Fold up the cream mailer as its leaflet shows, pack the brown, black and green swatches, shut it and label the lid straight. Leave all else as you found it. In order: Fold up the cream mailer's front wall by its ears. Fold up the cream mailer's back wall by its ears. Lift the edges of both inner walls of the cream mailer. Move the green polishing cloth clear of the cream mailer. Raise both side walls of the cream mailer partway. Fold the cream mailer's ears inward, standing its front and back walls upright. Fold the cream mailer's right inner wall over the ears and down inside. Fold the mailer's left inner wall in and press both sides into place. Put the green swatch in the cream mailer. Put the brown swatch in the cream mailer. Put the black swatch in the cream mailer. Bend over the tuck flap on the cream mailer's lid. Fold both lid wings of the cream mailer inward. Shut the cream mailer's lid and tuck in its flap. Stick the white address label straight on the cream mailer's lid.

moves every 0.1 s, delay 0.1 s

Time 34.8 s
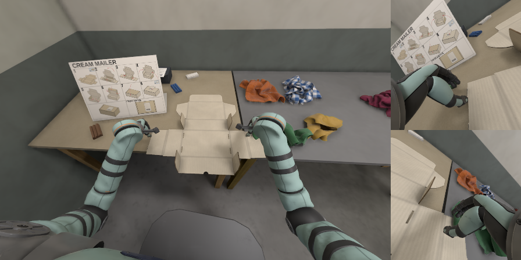C553 R562622338491599509544496590032t513517605i518561606m504562605e580616254 L443625339510598518543512411032t513483605i518440605m503437605e420620254 E510544

R512515474495504501500t500506499i500494499m500497499e500510479 L476516473499496499500t500491498i500505499m500505499
R509520482t500502500i500499500m500499500e500509479 L482522481t499502500i500496501m500502500
R505514490499501500500e502505486 L490516489
R502506496 L496507495
L499501498
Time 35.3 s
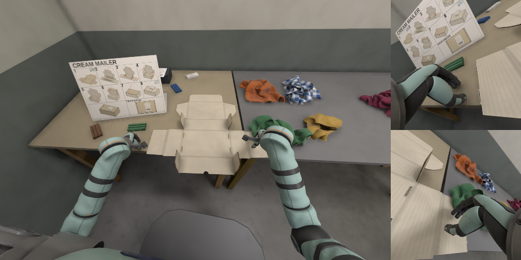C553 R567630328490599504549502587026t513520605i518558605m504559605e582620244 L433633329511598517548510413025t513479604i518442605m503441605e412619236 E510544

R500499499 L500499499
hold
hold
R511505502499492500500
R521510506498486500500
R520508512499490500500
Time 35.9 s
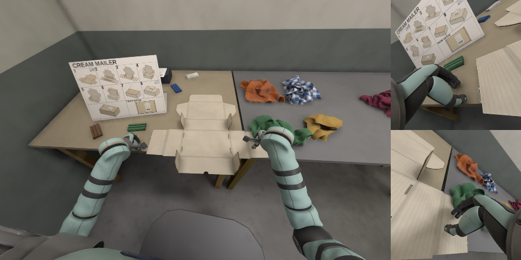C553 R569632329490599502544502590026t513520605i518559606m504559605e585620243 L433633328511598517548510413026t512479604i518441605m503441605e412619236 E510544

R513503518
R508500521
R505498522
R504498522
R504499522
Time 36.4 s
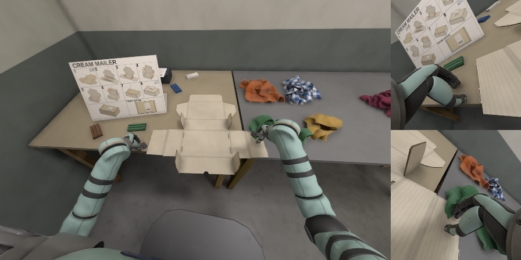C553 R576634339490599500536504593026t513520605i518558605m504558605e591615249 L432633328511598517548510413026t512479604i518441605m503441605e412619236 E510544

R505499523
R505498518
R503495492503503500500i500502500
R503492465506505500500
R508490455508506500500 L504498498
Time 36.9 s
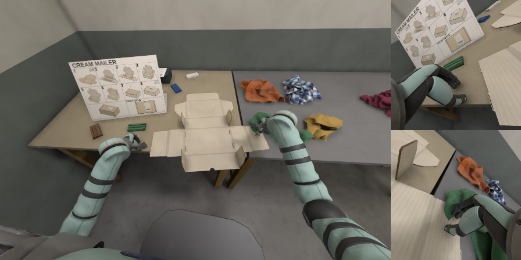C553 R578634346490599502538502593026t513520605i518558605m504559605e591612254 L432633328511598517548510413026t512479604i518441605m503441605e412619235 E510544

R514492456507506501500e511513455 L508497499
R520500463506506501500i500499500e513507458 L510498501
R522506472505506500500e511504462 L510499501500501500500
R515504483504504500500 L506499500
R506501491
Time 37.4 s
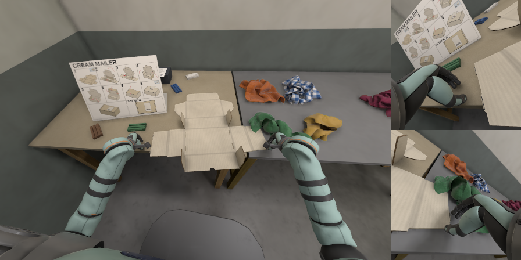C553 R586633327490598516548491587026t513520605i518559605m504559605e596618231 L436633329511598517547510412026t512479604i518441605m503441605e414620237 E510544

R502500496
hold
hold
hold
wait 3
L499500499
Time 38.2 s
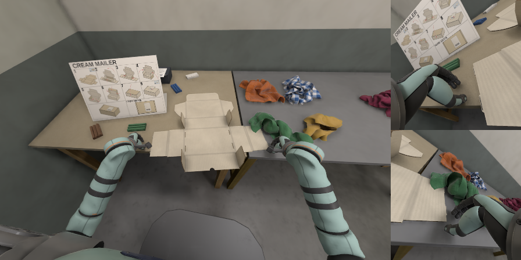C553 R588633325490598517549490587026t513520605i518558605m504559605e597618228 L437633329511598517547510412026t512479604i518441605m503441605e415620237 E510544

hold
hold
hold
R492498506496498497500 L516498495496497502500
R485498513493495495500 L531499491492494504500
R483499517491494495500 L537499491491493505500e546513518
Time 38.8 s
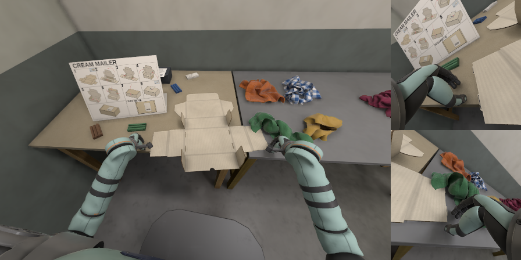C553 R587633326492599515548491587026t513520605i518558605m504559605e597618231 L439634328509598515549509413026t512479604i518441605m503441605e418622239 E510544

R484500515492495495500 L534499491491493506500e537507518
R490502508495497497500 L520502493e518503511
R496504501 L506505496e502500502
R499503499 L500504498e498500500
R499503498t500499500 L498503500t500501501
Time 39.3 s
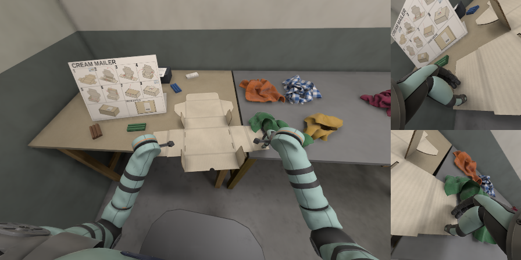C553 R580635331498600503541498591026t513521605i518558605m504559605e593617241 L452635324501600504556503417026t513479604i518441605m503441605e432625244 E510544

R494503495500502500500 L493502503500502500500e496499499
R487503491500503500500t500497500 L487502505499503500500t499502501e491498499
R483503488500504500500t501495501 L483503506500503500500
R482503487500504500500 L482503506500504501500t496498500
R482503488500504500500t501494501m500498500 L481503505500504501500t495496500
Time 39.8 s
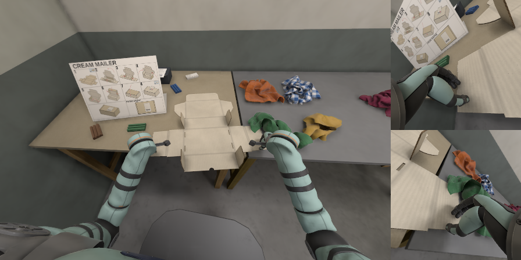C553 R576635328498600504544498590023t512523604i518558605m503560605e588619240 L448635326502600503553502415031t516484605i518441605m503441605e429625245 E510544

R483502488500504500500t500498500 L481503506501504500500t495494499
R482502488499503500500m500497500 L482503506501504500500t494493499
R483502489499503501500t500501500 L483503505501504501500t494491498
R490501493t500501500m500497500 L488502503t494491498
R496500497 L494501501t494490498
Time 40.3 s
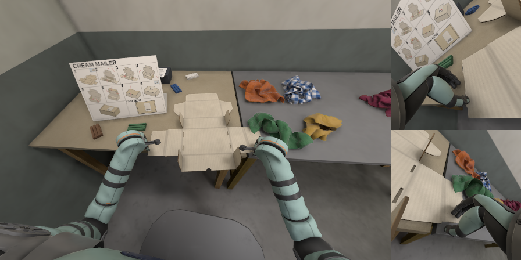C553 R568635322499600504550497586028t513519605i518559605m503560605e580623237 L440635329503600503547501412031t515485605i518441605m503441605e421622246 E510544

R499495499i500501500 L497496500t494490498
R501491499500501501500 L496491500t496493499
R511492501504500502500e513497497 L488492501504501498500t501501501e483494495
R522497503508500504500m500501500e528495490 L479497502508501495500t503504501
R526499503509500505500 L475499503509501494500t504505501
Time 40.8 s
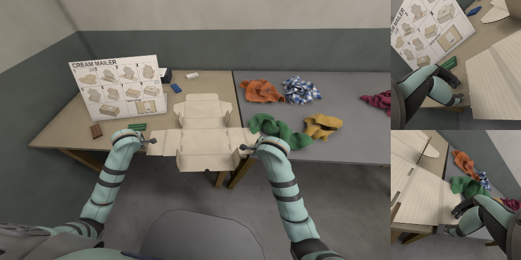C553 R569633322497600506551496586026t513519605i518559605m503557605e582622235 L437633329504600505546503411021t509475603i518441605m503441605e418621244 E510544

R524500503508499505500 L477499503508500495500
R516499503505499503500m500501500 L485499502505500497500
R507499501503500501500 L493499501503500498500
L498499500501500499500
hold
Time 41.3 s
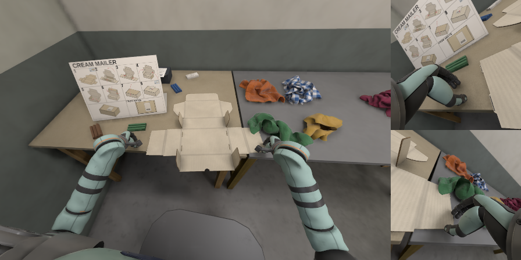C553 R579633324490598517551490586027t513519605i518559605m503559605e592620230 L427633331511598517546510412026t513480604i518441605m503441605e408617237 E510544

hold
R507499505500499500500 L505499497500499500500
R513499511500497500500 L511499495500497500500
R514499513500496500500 L513498495500496500500
R514499513500497500500 L512498495500497501500
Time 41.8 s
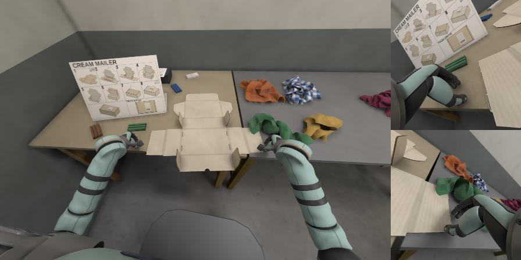C553 R582633327490598517549490587027t513519605i518559605m503559605e595619232 L430633331511598517548510413026t513480604i518441605m503441605e410618237 E510544

R514498513500497500500 L512499495500497500500
R513497512501497500500 L511499495500497500500
R508498506 L507499497500498500500
R502499501500499500500
R500503499 L500502499
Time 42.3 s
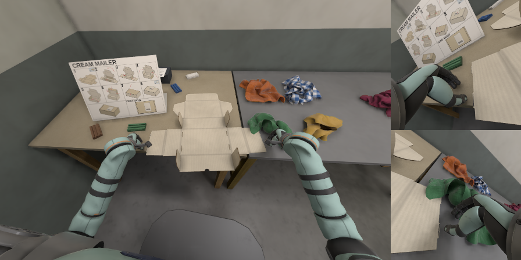C553 R588633334489598517544489589027t513519605i518559605m503559605e599615236 L435633329510598517553510415026t513480604i518441605m503441605e416621237 E510544

R499505499 L500505499
R497504499 L501504499
R496502499 L504502499
R495501499 L505501499e499500502
R495501500 L506501500
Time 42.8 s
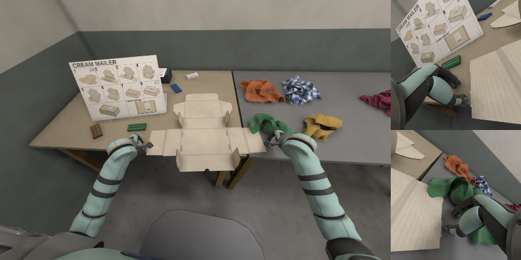C553 R587635334489598517544490589026t512521604i518559605m503559605e599616236 L436635329510598518553510416025t512479604i518441605m503441605e417621237 E510544

R494501500 L505501500t501503501
R494500500 L505500500
R495494500t502497501e500499502 L504494500t502505501
R496487499t503496501e501498504 L504487500
R493479499t505496501e498499507 L507479499t504506501
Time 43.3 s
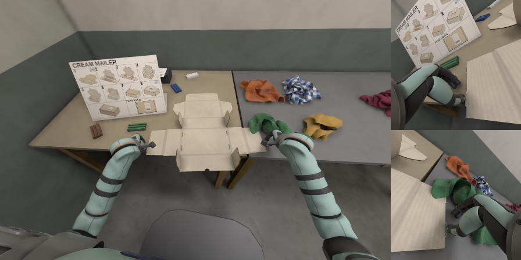C553 R585635334489598516544490589024t510522604i518559605m503559605e598616237 L438635329510598517553510416024t510478604i518441605m503441605e418622238 E510544

R489474498t506495501e494500511 L511474499t506506501
R484472498500501500500t508494501e490500514 L516472500500500501500t508507501
R479473499500501499500 L521473500500500502500t509507501
R473476499500501497500t510492502 L527476500500499502500t510508502e531504522
R472478501501504498500t511489502i500502500m500503500 L528479502501496502500t511512502i500497500m500497500e525501525
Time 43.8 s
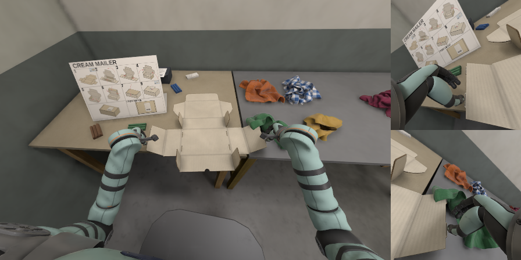C553 R579622333491598517544489589023t508523603i518559605m503559605e595616243 L444622329508598517552511415023t508477603i518441605m503441605e428624246 E510544

R486481510507519505500t511484501i500505500m500505500 L513481510505481496500t512516502i500494500m500494501e523499526
R504487517512533513500t508486500 L495487518508466488500t511515501i500495500m500495500e530499520
R513506512510532523500t502493499e481506498 L486505513506467478500t500503500m500497500e520501501
R515523502507524530500t495502500e500506484 L485523502504475472500t494496499e494503484
R511520496505514522500t494506500e505505484 L489520496503485479500t493494499e483502485
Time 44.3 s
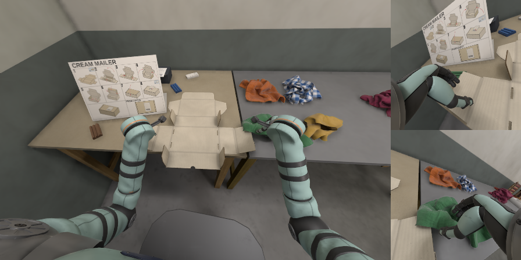C553 R575616338482593532575492565043t519508605i518564605m503564605e581618248 L448616334515595529582504443043t519492605i518436605m503436605e441624254 E510544

R505508496503506510500t495506500 L495508496502494490500e487500493
R502502499501502503500 L498502499501498497500
hold
hold
R500499499 L500499499
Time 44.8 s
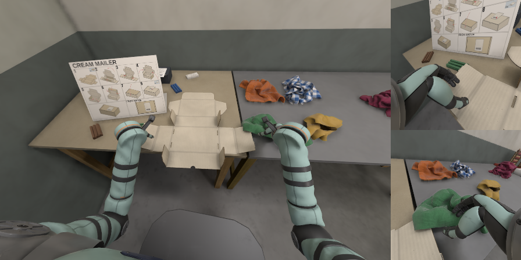C553 R578622339468586540584506554037t513514604i518564605m503564605e582620244 L445622334530589535589488455038t513486604i518436605m503436605e436625251 E510544

hold
hold
R498499507497493495500 L486500507500502500500e480496506
R496499515493486491500 L473501515500504500500e466492509
R494499518492484489500 L469501518500505500500e467490508
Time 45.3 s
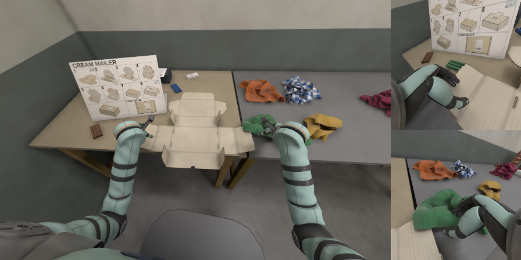C553 R578622340469588537582505558037t513514604i518564605m503564605e583619246 L443622336530589535588489454038t513486604i518436605m503436605e432624252 E510544

R495499517492484489500 L471503516500505498500e471490505
R495499516492484489500 L478512509499502490500e478494496
R496499516493484489500 L486520502499500483500t500498500i500503500m500503500e487498488
R496500517493484489500 L496518499499501485500t500496500i500505500m500505500
R496502515493485490500 L504512498500503490500t500496500i500505500m500505500
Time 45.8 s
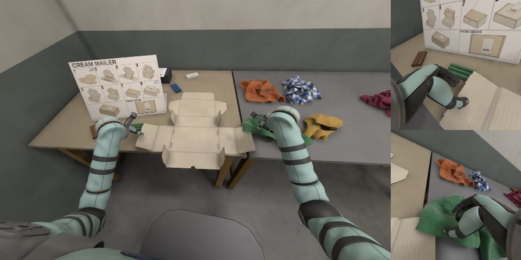C553 R575623349481597514560500580037t513514604i518564605m503564605e589611258 L430628342544584531582476449037t513486604i518436605m503436605e419620250 E510544

R499512509495491494500 L510507499500502495500t500496500i500505500m500505500
R501522502 L514505498t500496500i500505500m500505500
R503523499 L510502498i500505500m500505500
R505517499 Lt500496500i500506500m500505500
R506510500 L501497499t500496500i500506500m500505500
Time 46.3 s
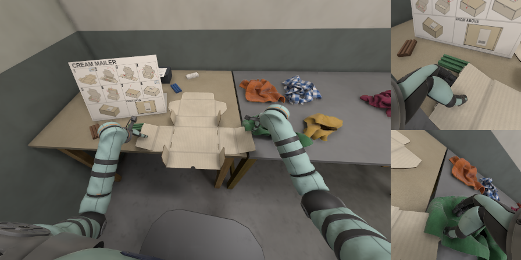C553 R575632353490599505549501587037t513514604i518564605m503564605e590607262 L435633342553580530579468447023t513480604i518444605m503444605e420621248 E510544

R509505500 L501498499t500496500i500506500m500505500
R515501501 L501498499t500501500i500500499m500505500
R520499502 L502498499i500499499m500505500
R522499503 Lm500505500
R522498503 L501498499m500505500
